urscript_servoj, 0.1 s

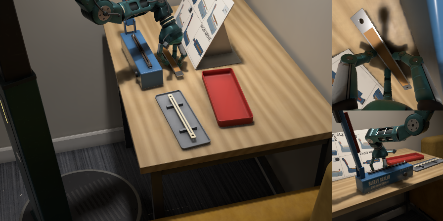R joints -8 19 65 -40 -81 -92, 495 -11 24, -1 0 -100, -27 96 0, 47, tips 0 -37 152, 19 11 153, -32 18 153. Torso joints 812. Base. Camera -358 -1425 1056, 39 69 -61, 85 -53 -5
servoj([-0.1444, 0.3329, 1.1379, -0.7030, -1.4187, -1.6072])
rq_move(175)
set_thumb([0.000, -0.037, 0.152])
set_index([0.019, 0.011, 0.153])
set_middle([-0.032, 0.018, 0.153])
set_torso([0.812])
set_base([0.000, 0.000, 0.0000])

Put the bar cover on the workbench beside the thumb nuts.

servoj([-0.1447, 0.3323, 1.1379, -0.7038, -1.4165, -1.6051])
rq_move(200)
set_thumb([0.000, -0.034, 0.152])
set_index([0.011, 0.006, 0.149])
set_middle([-0.030, 0.018, 0.152])
set_base([0.000, 0.000, -0.0002])
